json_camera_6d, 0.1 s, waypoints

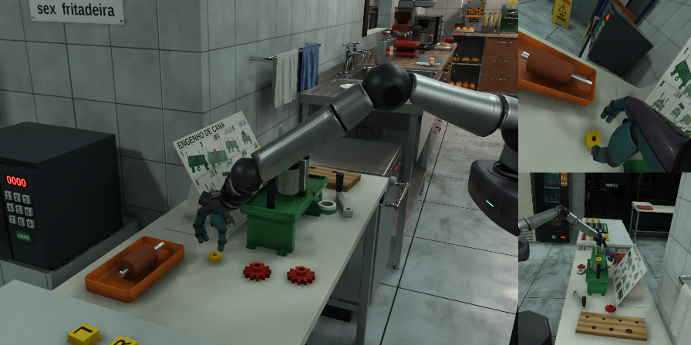R -119 174 1235, -1 94 34, -71 -25 66, 51, tips 15 14 124, 23 80 125, 6 79 125, -10 40 66, -21 39 60. Base. Camera 1380, 1 -94 -34
{"arm": {"position": [-0.119, 0.174, 1.235], "rotation": [-0.708, 0.234, -0.666, -0.706, -0.250, 0.663], "gripper": 0.051, "thumb": [0.015, 0.014, 0.124], "index": [0.023, 0.080, 0.125], "middle": [0.006, 0.079, 0.125], "ring": [-0.010, 0.040, 0.066], "little": [-0.021, 0.039, 0.060]}, "base": [0.000, 0.000, 0.000]}

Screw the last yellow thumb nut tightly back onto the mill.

{"arm": {"position": [-0.118, 0.186, 1.232], "rotation": [-0.706, 0.233, -0.669, -0.708, -0.250, 0.661], "gripper": 0.051, "thumb": [0.016, 0.013, 0.124], "index": [0.024, 0.080, 0.125], "middle": [0.006, 0.079, 0.125], "ring": [-0.010, 0.040, 0.066], "little": [-0.021, 0.039, 0.060]}, "base": [0.000, 0.000, -0.001]}
